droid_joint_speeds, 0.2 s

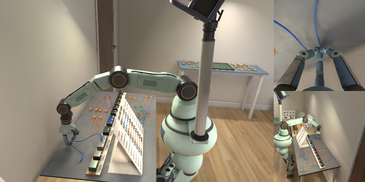R joints -9 70 52 -1 54 -18, 650 111 35, 0 0 -100, 88 47 0, 0, tips 0 -5 148, 6 5 148, -5 5 148. Torso joints 313. Base. Camera 191 1072 843, 6 -91 -41, -100 -8 4

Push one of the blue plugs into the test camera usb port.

[0.06, 0.13, -0.11, 0.01, -0.01, 0.14, 1.00, 0.000, 0.000, 0.000, 0.000, 0.000, 0.000, 0.000, 0.000, 0.000, 0.000, 0.000, 0.000, 0.00]
